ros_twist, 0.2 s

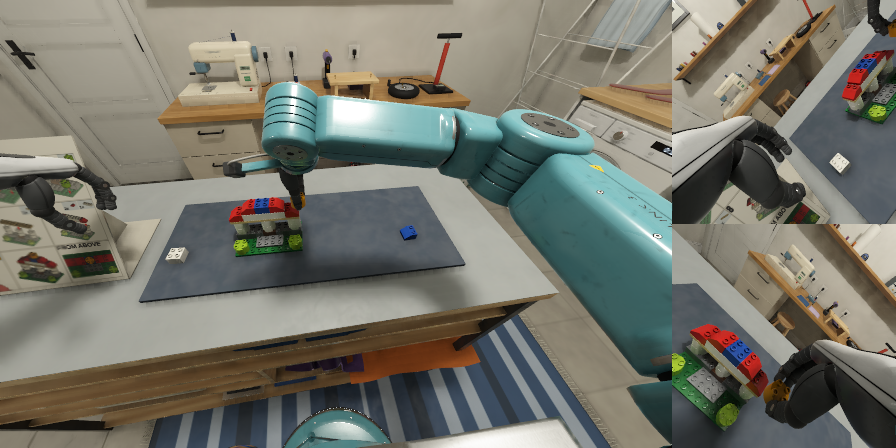R 539 28 1005, -1 -1 -100, 100 4 -1, 24, tips 15 27 124, 24 66 125, 6 65 125. L 492 381 1042, 0 0 -100, -99 17 0, 42, tips 15 -19 124, 24 -75 125, 6 -75 125. Base. Head -7 47. Camera 165 -10 1316, 68 -8 -73, -12 -99 0

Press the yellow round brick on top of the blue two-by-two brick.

right_twist: {linear: {x: 0.056, y: 0.209, z: 0.039}, angular: {x: 0.00, y: 0.00, z: 0.00}}
right_gripper: {position: 0.009}
right_thumb: {thumb_x: 0.000, thumb_y: 0.000, thumb_z: 0.000}
right_index: {index_x: 0.000, index_y: 0.000, index_z: 0.000}
right_middle: {middle_x: 0.000, middle_y: 0.000, middle_z: 0.000}
left_twist: {linear: {x: 0.000, y: 0.000, z: 0.000}, angular: {x: 0.00, y: 0.00, z: 0.00}}
left_gripper: {position: 0.042}
left_thumb: {thumb_x: 0.000, thumb_y: 0.000, thumb_z: 0.000}
left_index: {index_x: 0.000, index_y: 0.000, index_z: 0.000}
left_middle: {middle_x: 0.000, middle_y: 0.000, middle_z: 0.000}
cmd_vel: {linear: {x: 0.000, y: 0.000}, angular: {z: 0.00}}
head: {pan: 0.00, tilt: 0.00}
